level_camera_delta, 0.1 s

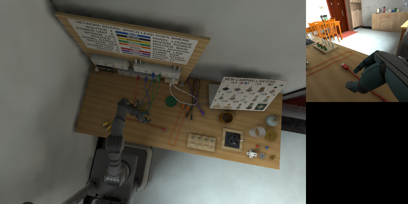R -10 1263 136, 75 65 15, 17 3 -99, 14, tips 12 20 105, 12 58 105, 6 37 62. Base. Camera 1356, 1 98 19, 100 -1 0

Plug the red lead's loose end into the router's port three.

R523503474499525500501t500500500i500500500m500500499
